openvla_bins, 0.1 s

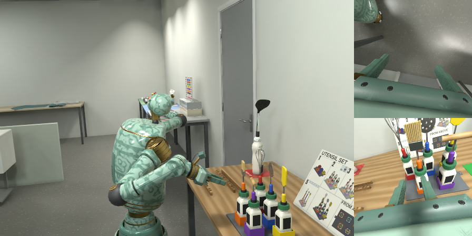R 190 271 1380, 91 35 22, 17 16 -97, 36. L -162 136 2521, 4 99 16, -17 -15 97, 110. Base. Camera 1502, -5 -99 -16

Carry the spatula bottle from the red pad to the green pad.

128 117 127 128 128 128 83 128 128 128 128 128 128 255 128 128 128
